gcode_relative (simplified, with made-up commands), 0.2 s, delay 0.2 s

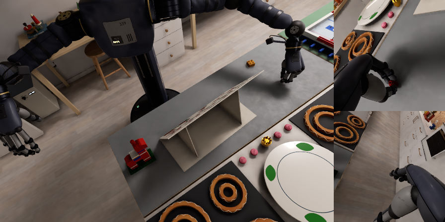R 610 -226 334, 0 0 -100, 97 25 0, 96, tips 15 -12 123, 21 106 124, 4 106 125, -13 107 122, -28 104 102. L 278 735 25, 0 0 -100, -100 5 0, 8, tips 15 -33 124, 24 -56 125, 6 -57 126, -10 -40 60, -21 -39 55. Base. Camera 893 267 796, -55 -12 -83, 4 98 -17

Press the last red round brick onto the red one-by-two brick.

T2 G91 G1 X-1.3 Y-32.1 Z26.8 A0.0 B0.0 C-2.3 S0.0
T2 M100 (thumb) 0.4 -1.0 -0.4
